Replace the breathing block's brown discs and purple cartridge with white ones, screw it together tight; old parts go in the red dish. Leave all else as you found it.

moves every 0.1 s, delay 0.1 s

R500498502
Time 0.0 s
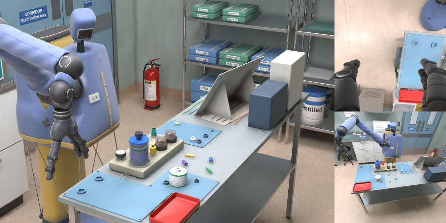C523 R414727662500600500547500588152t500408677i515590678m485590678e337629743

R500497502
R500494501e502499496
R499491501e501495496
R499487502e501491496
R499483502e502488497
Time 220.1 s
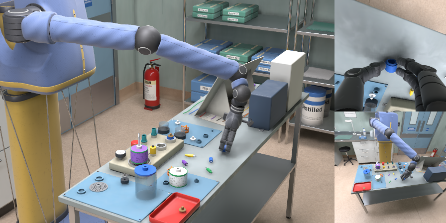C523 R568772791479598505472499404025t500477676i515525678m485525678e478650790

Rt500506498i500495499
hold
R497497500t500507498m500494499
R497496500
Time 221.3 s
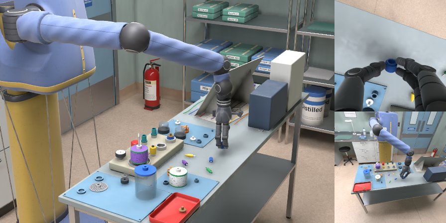C523 R565768791508600496472498404024t500478676i515524678m485525678e468639756

R490499505493500475500
R490500505493500474500
R490502505493500474500
R490503504493500475500
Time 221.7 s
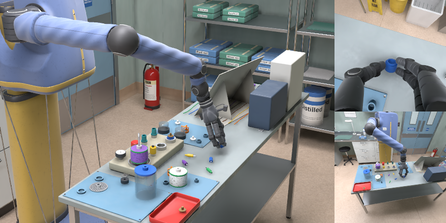C523 R562767793543589486472499404024t500478676i515524678m485525678e459636739

R491505503494500478500
R493505502495500482500
R495505502496500487500
R496504502497500492500
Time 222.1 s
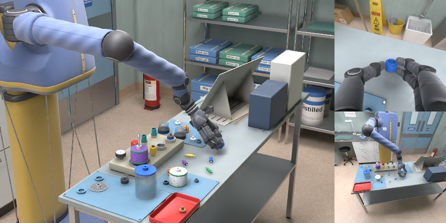C523 R560768793566572480472499404024t500478676i515524678m485525678e455640733

R497504502498500495500
R499502501
hold
R500499501
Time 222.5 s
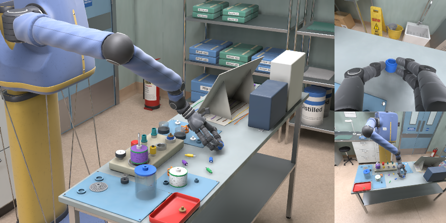C523 R559770793571567479472499404024t500478676i515524678m485525678e454643733

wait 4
R501499502
R502499502
hold
hold
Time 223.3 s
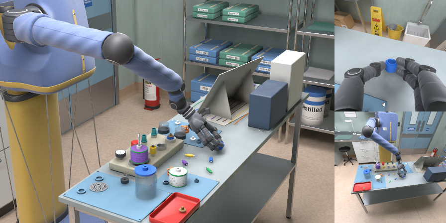C523 R559770794571568479472499404024t500478676i515524678m485525678e455643733

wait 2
R499499501500500498500
R499501501499500497500
R499503501m500491497
R500503502
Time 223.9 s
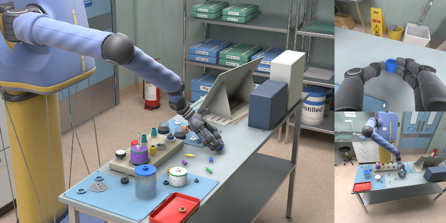C523 R559771793572566478472499404024t500478676i515524678m485525678e455643733

R500503502
R500504502
R499504501
R499498501
